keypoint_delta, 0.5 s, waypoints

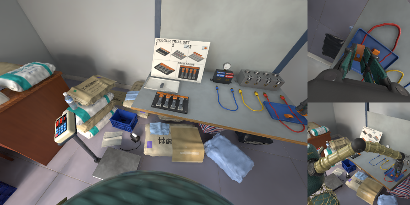R 847 483 431, 0 100 1, -100 0 -4, 21. Head 13 45. Camera 546, 0 70 71, 100 0 0

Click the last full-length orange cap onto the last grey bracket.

R427464507489499517533501507
